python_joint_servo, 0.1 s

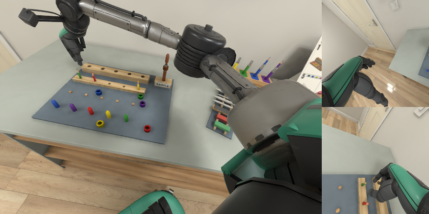R joints 101 19 -81 63 68 -64 31, 709 -37 910, -2 1 -100, 96 28 -2, 10, tips 15 30 125, 15 65 125, 7 43 74, -10 40 66, -22 39 60. L joints 147 48 -77 81 83 -115 44, 485 288 1289, 0 0 -100, -95 -30 0, 96, tips 15 12 123, 21 -106 124, 4 -106 125, -13 -107 122, -28 -104 102. Torso joints 169. Base. Head -32 39. Camera 167 -45 1206, 50 -42 -76, -52 -84 12
right.servo_j([1.763, 0.325, -1.420, 1.093, 1.186, -1.121, 0.540])
right.gripper.move(0.010)
right.move_thumb(0.015, 0.030, 0.125)
right.move_index(0.015, 0.065, 0.125)
right.move_middle(0.007, 0.043, 0.074)
right.move_ring(-0.010, 0.040, 0.066)
right.move_little(-0.022, 0.039, 0.060)
left.servo_j([2.567, 0.835, -1.347, 1.410, 1.451, -2.012, 0.775])
left.gripper.move(0.096)
left.move_thumb(0.015, 0.012, 0.123)
left.move_index(0.021, -0.106, 0.124)
left.move_middle(0.004, -0.106, 0.125)
left.move_ring(-0.013, -0.107, 0.122)
left.move_little(-0.028, -0.104, 0.102)
torso.move(0.169)
base.move(0.000, 0.000, 0.000)
head.move(-0.566, 0.683)

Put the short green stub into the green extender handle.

right.servo_j([1.735, 0.300, -1.413, 1.050, 1.197, -1.071, 0.460])
right.gripper.move(0.009)
right.move_index(0.015, 0.065, 0.126)
right.move_middle(0.007, 0.044, 0.074)
left.servo_j([2.567, 0.835, -1.346, 1.411, 1.452, -2.013, 0.776])
head.move(-0.566, 0.681)
